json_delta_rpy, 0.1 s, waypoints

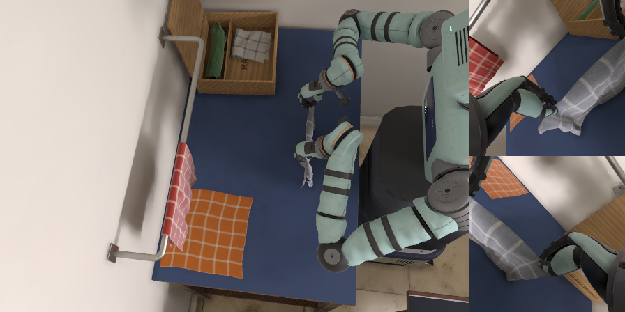R 410 -106 164, -6 3 -100, 100 1 -6, 0, tips 13 36 102, 18 47 104, 3 45 104. L 410 69 165, -5 -4 -100, -100 0 5, 0, tips 14 -32 105, 21 -41 105, 4 -43 106. Base. Camera 453 565 1364, 13 -37 -92, -99 -12 -9

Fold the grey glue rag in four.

{"right": {"position": {"x": 3.6, "y": 0.1, "z": -11.4}, "rotation": {"roll": 0.0, "pitch": 4.1, "yaw": 0.0}, "grip": 0.02, "thumb": {"thumb_x": 1.1, "thumb_y": 6.6, "thumb_z": -2.2}, "index": {"index_x": -1.0, "index_y": -5.8, "index_z": -1.9}, "middle": {"middle_x": 0.1, "middle_y": -1.8, "middle_z": -0.9}}, "left": {"position": {"x": -0.4, "y": -0.9, "z": -12.0}, "rotation": {"roll": 0.0, "pitch": 4.1, "yaw": 0.0}, "grip": 0.01, "thumb": {"thumb_x": 0.3, "thumb_y": -18.0, "thumb_z": -6.9}, "index": {"index_x": -4.4, "index_y": 10.1, "index_z": -4.7}, "middle": {"middle_x": 0.4, "middle_y": 7.0, "middle_z": -3.4}}, "base": {"forward": -0.8, "left": 0.0, "turn_left": 0.0}}
